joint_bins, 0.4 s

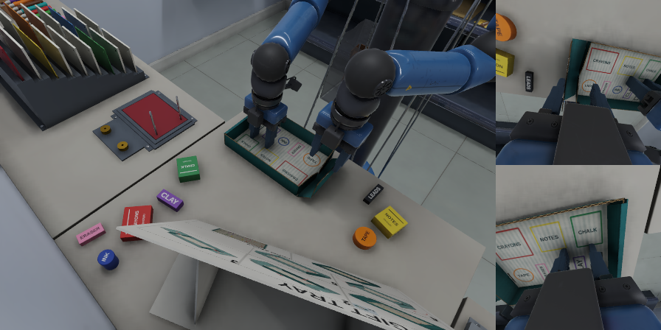R joints -14 -9 100 0 -90 18, 367 -144 814, 0 0 -100, -7 -100 0, 40. L joints -29 -2 105 3 -102 27, 378 35 885, -1 -6 -100, -6 -100 6, 50. Torso joints 771. Base. Camera 818 134 1384, -50 -35 -79, -62 79 4

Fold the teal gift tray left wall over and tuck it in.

128 128 128 128 128 128 108 133 126 129 126 128 123 28 128 128 128 128
